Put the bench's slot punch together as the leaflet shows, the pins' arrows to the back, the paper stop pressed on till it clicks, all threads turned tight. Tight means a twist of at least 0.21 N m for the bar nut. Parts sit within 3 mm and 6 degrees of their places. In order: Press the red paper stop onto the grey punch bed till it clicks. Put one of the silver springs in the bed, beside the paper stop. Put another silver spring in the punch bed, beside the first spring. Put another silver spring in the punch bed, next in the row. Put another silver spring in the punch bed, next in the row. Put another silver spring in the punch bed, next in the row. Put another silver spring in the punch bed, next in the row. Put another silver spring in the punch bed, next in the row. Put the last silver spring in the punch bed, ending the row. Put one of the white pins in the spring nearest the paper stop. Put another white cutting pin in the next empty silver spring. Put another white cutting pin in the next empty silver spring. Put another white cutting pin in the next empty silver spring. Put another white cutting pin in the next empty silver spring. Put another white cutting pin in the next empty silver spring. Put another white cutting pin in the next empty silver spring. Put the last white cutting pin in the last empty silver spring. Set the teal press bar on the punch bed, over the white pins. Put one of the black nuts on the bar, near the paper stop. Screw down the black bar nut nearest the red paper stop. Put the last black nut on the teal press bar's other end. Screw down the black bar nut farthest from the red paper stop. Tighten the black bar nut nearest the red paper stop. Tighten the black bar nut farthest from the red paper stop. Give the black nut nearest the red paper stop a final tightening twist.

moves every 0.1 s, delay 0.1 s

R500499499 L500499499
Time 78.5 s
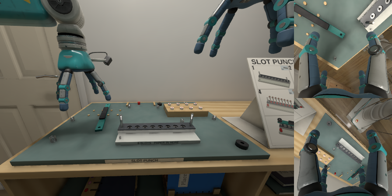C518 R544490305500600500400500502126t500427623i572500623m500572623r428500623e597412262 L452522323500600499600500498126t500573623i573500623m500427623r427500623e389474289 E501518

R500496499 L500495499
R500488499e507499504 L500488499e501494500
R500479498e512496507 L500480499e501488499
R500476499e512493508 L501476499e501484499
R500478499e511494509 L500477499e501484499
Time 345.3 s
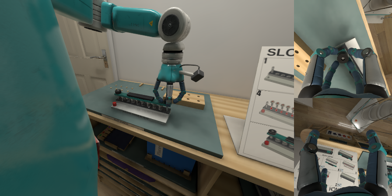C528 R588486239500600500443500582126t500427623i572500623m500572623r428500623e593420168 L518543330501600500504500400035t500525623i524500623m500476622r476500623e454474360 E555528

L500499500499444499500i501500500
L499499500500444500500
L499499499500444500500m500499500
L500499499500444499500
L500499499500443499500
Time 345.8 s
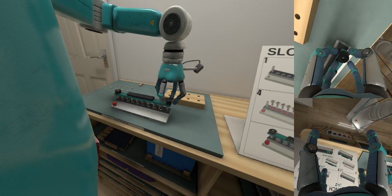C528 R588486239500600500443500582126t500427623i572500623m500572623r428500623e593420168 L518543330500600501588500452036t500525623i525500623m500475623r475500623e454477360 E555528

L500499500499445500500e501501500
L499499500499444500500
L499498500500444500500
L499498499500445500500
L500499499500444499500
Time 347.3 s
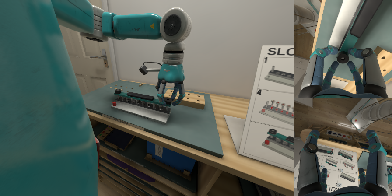C528 R588486239500600500443500582126t500427623i572500623m500572623r428500623e593420168 L518543330500600500428500569036t500525623i525500623m500475623r475500623e453483360 E555528

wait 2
Lt500501501
L499500499
hold
Lt500502501
hold
L499500499499499500500
L499500499499500500500t500497500i497500500m500503500r503500500
L500500499500501500500t500495500i496500500m500504500r504500500
L501500499500503500500i496500500m500504500
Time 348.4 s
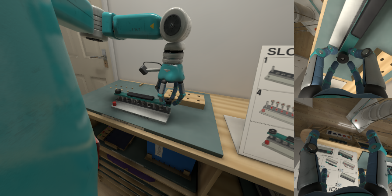C528 R588486239500600500443500582126t500427623i572500623m500572623r428500623e593420168 L518543330500600499428500569035t500524623i524500623m500476623r476500623e453483360 E555528

L501500499499506500500t500495500i496500500m500504500r504500500
L500500499499511501500t500495500i496500500m500504500r504500500
L500501500500527500500t500500499i496500500m500504500r504500500e503496500
L501501499500545500500t500499500i499500500m500501500r501500500
L501500499500555500500t500495498i493500497m500507497r508500497
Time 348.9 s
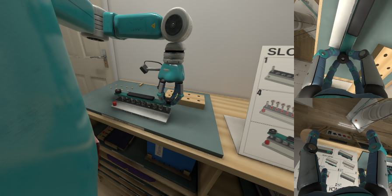C528 R588486239500600500443500582126t500427623i572500623m500572623r428500623e593420168 L518543330498600499451500587025t500519623i519500623m500481623r481500623e454482360 E555528

L501500500500557500500t500489495i485500492m500514492r514500492
L502500502501556499500t500485493i478500489m500517491r519500490
L502500502500556499500i484500492
L502499501500556499500i486500493
L503499501501557500500e502493501
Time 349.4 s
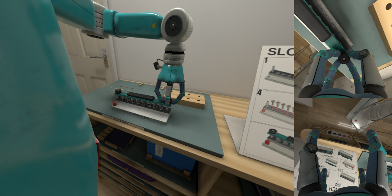C528 R588486239500600500443500582126t500427623i572500623m500572623r428500623e593420169 L518544329498600500549501587022t500519623i516500621m500484621r481500622e454480360 E555528

L503499500501557500500
L503499500500557500500
L501499499500557500500
L501499499500557499500t500490495i485499493m499520490r518499491
L501499499500557500500
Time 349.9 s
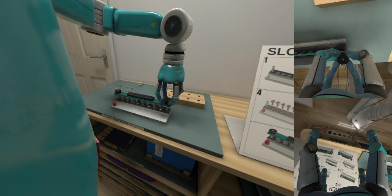C528 R588486239500600500443500582126t500427623i572500623m500572623r428500623e593420168 L518544330499600501600501502021t500517622i517500622m500482622r482500622e455478360 E555528

L501499499500555500500i486499493m499520490r518499491
L501499499500555500500i486498493m499518490r518498490e501495500
L500499499501556499500i486498493m499517491r518498490
L500499499501556499500i486498493m499517491r518498490
L500499499500556500500i486497493m499519490r518497490
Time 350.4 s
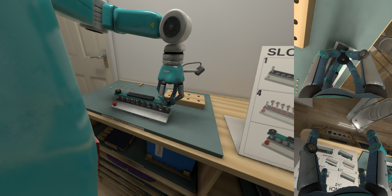C528 R588486239500600500443500582126t500427623i572500623m500572623r428500623e593420168 L518544330501600501554500416021t500517622i516500622m500483622r482500622e454476360 E555528

L500499499500556501500i486497493m498519489r518497490
L500499499500555501500i486497493m498519489r517497491
L500499499500556500500i486497493m498519490r518497491e502493500
L500499500500555500500i486496493m498518490r518496490
L500499500501555500500i487496493m498518490r519496490
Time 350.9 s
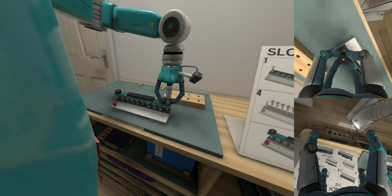C528 R588486239500600500443500582126t500427623i572500623m500572623r428500623e593420168 L518544329501600499456500410021t500517622i516500622m500483622r482500622e454473360 E555528

L500499500501556500500i487496493m498519489r519496490
L500499500501556500500i487496493m498520489r519496490
L501499500501555500500i487496493m498519489r518496490
L501499500500556500500i487496493m498519489r518496490
L500499503501552500500i491496496m498520489r520496490
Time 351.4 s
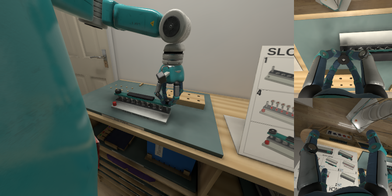C528 R588486239500600500443500582126t500427623i572500623m500572623r428500623e593420169 L518544328500600498400500491022t500519623i513500620m500484621r478500623e455473361 E555528

L500500504501533500500i495496498m497518489r525496487
L501499503501513500500i493496497m497518489r522496488
L501499503i492496497m497518489r521496490
Li492496497m497518489r520496490
Li493496497m496519489r521496489
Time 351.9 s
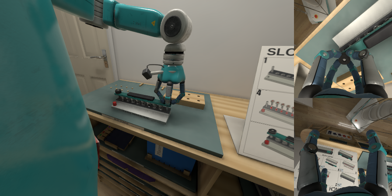C528 R588486239500600500443500582126t500427623i572500623m500572623r428500623e593420169 L518544329499600498405500531020t500518623i514500620m500484621r480500623e456473360 E555528

Lt499489495i493495497m496519489r521496489
Lt499489495i493495497m496518489r521496489
Lt499489495i493495498m496518489r521496489
Lt499491496i495497498m498515492r517498492
L501499503501497499500t500496498i498499499m499506497r507499497
L500499503501492499500t500501500i501500500m500499500r499500500
L500499503500474500500t500502500i502500500m500498500r498500500
L500498502500455500500t500503500i502500500m500497500r496500500e497498501
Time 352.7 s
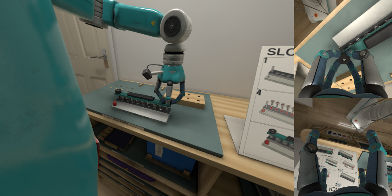C528 R588486239500600500443500582126t500427623i572500623m500572623r428500623e593420169 L518544329500600499403500523023t500520623i516500621m500483621r479500623e455473360 E555528

L499498501500445500500t500504500i503500500m500497500r496500500
L499497500500444499500m500497500r498500500
L498498500499444499500i501500499
L498499500499444499500t500501500i502500500
L499499499499445500500t500501500i503500501m500497501r499500500
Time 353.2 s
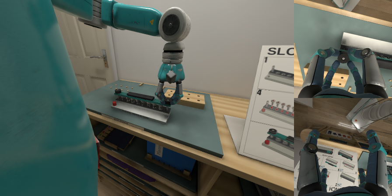C528 R588486239500600500443500582126t500427623i572500623m500572623r428500623e593419168 L518543330501600499428500431031t500524623i520500621m500479621r476500623e454473360 E555528

L500499499500444500500i503500502e502500500
L500499500500444500500i503500501m500497501
L499498499500445499500i502500501m500498501
L498499499499444499500i502500501m500498501
L499499499499444500500
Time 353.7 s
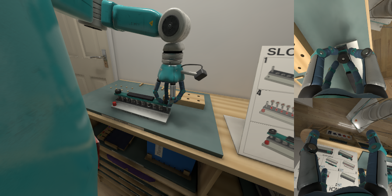C528 R588486239500600500443500582126t500427623i572500623m500572623r428500623e593420168 L518543330501600501512500401035t500525623i523500622m500476622r475500623e454474360 E555528

L500499500500445500500
L500498500500445500500
L500498499500444499500
L499499499500444499500e501501500
L499499499499444500500
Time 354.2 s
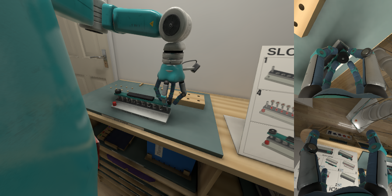C528 R588486239500600500443500582126t500427623i572500623m500572623r428500623e593420168 L518543329501600502591500459036t500525623i525500623m500475623r475500623e454477360 E555528

L500499500499445500500
L500499500500444500500
L499499500500444500500
L499498500500445499500
L499499499500444499500
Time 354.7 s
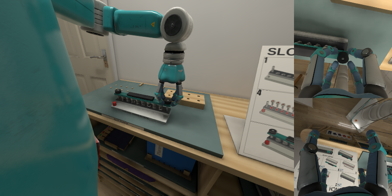C528 R588486239500600500443500582126t500427623i572500623m500572623r428500623e593420168 L518543330499600501575500566036t500525623i525500623m500475623r475500623e454479360 E555528

L500499499500444500500e501502500
L500500500499445500500
L500500500499444499500
L499501499500447500500
L499500499500465500500
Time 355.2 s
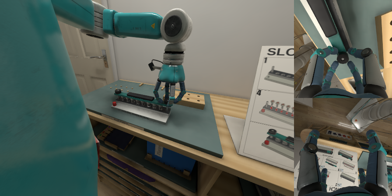C528 R588486239500600500443500582126t500427623i572500623m500572623r428500623e593420168 L518544330499600499493500600036t500525623i525500623m500475623r475500623e454481360 E555528

L500499500500486500500
hold
L499499500
Lt500496500i496500500m500503500r502500500
L499499499500502500500t500489500i489500500m500511500r511500500
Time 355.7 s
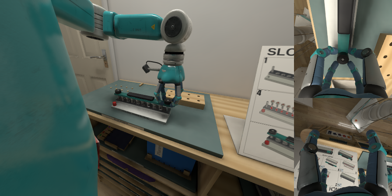C528 R588486239500600500443500582126t500427623i572500623m500572623r428500623e593420168 L518544330498600499462500593036t500525623i525500623m500475623r475500623e454482360 E555528

L499499499500503499500t500495498i492500497m500507497r506500498
L499499499500505499500t500488494i481500491m500518492r518500492
L499499500500509500500t500481488i472500482m500525484r525500484
L499498500501526500500r525500485
L499498500501544500500t500479488i469500480m500526483r527500483
